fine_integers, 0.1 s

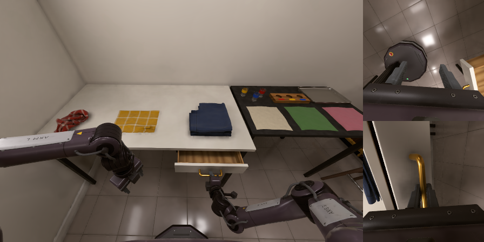R 447 -173 714, 85 -1 -52, -52 0 -85, 12. L 335 201 921, 0 0 -100, 87 -50 -1, 70. Base. Head 0 46. Camera 138 1 1497, 69 0 -72, 0 -100 0
44722,-17345,71448,-15978,16107,-9004,1167,33479,20132,92102,-27164,-15680,41,6986,0,0,0,12,7987

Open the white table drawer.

42217,-17419,71385,-15983,16225,-8967,48,33442,20131,92128,-27164,-15682,23,6986,17,5,6,12,8005
